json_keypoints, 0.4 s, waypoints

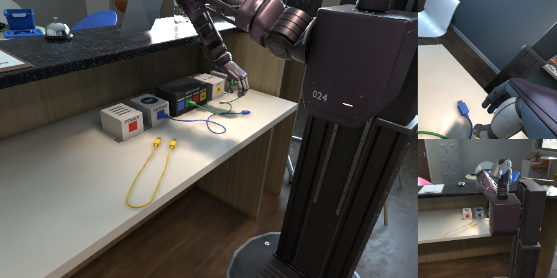R -87 -431 844, -9 -3 -99, -33 94 0, 27, tips 13 20 104, 18 59 105, 3 59 106, -11 59 102, -23 61 92. Base. Camera 741 229 1257, -62 -59 -51, -71 71 4
{"arm": {"points": [-75.6, -426.8, 963.2, -79.3, -452.5, 843.7, -94.7, -408.5, 843.8], "thumb": [12.6, 19.6, 104.5], "index": [17.6, 59.1, 105.5], "middle": [3.0, 58.6, 105.6], "ring": [-10.7, 59.2, 102.2], "little": [-23.4, 60.8, 91.8]}, "base": [0.0, 0.0, 0.000]}

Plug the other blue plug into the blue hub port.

{"arm": {"points": [-81.2, -413.5, 945.6, -96.1, -435.7, 826.3, -91.5, -389.2, 826.2], "thumb": [12.5, 19.7, 104.5], "index": [17.6, 59.0, 105.5], "middle": [2.9, 58.5, 105.6], "ring": [-10.7, 59.3, 102.2], "little": [-23.4, 60.4, 91.8]}, "base": [0.0, 0.0, -0.001]}
